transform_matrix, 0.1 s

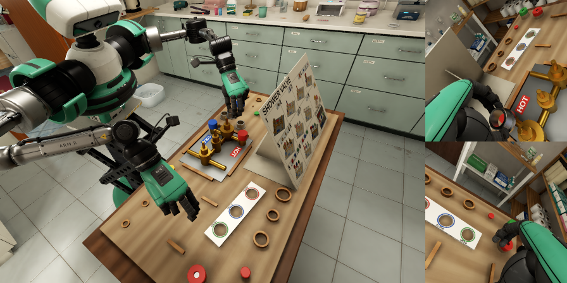R 537 -336 141, 0 1 -100, 91 -42 0, 69, tips 15 4 124, 24 89 126, 7 88 125, -10 40 66, -21 39 60. L 562 43 164, 0 0 -100, -70 72 0, 29, tips 15 -24 124, 23 -69 125, 6 -68 125, -10 -43 56, -22 -41 51. Base. Camera 738 -545 604, -30 66 -69, 94 34 -8
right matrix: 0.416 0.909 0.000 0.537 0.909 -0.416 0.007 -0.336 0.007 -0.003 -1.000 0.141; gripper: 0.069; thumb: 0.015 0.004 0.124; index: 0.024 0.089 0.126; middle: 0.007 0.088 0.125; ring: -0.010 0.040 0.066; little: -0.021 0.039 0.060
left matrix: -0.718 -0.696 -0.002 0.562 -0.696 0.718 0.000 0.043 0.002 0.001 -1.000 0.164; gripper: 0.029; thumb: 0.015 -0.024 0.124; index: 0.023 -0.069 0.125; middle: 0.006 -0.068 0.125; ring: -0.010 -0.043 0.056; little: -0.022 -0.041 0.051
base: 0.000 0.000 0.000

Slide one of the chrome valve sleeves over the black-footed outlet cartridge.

left matrix: -0.715 -0.699 -0.003 0.539 -0.699 0.715 -0.001 -0.010 0.003 0.001 -1.000 0.185; gripper: 0.014; thumb: 0.016 -0.036 0.122; index: 0.023 -0.064 0.124; middle: 0.006 -0.061 0.123; ring: -0.010 -0.044 0.055
